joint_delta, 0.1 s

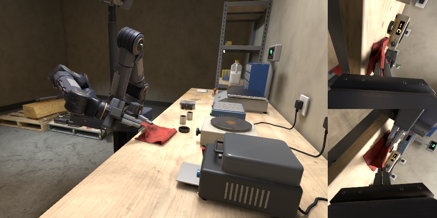R joints -32 88 31 32 19 68 -31, 424 380 73, -50 76 -41, -62 2 78, 2. L joints -1 42 0 143 -105 97 104, 322 388 37, 27 93 -24, -18 29 94, 3. Torso joints 496. Camera 1036 672 321, -92 -28 -27, -30 95 3

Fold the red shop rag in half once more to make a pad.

R503499501502502496500498 L500500500502502498498504
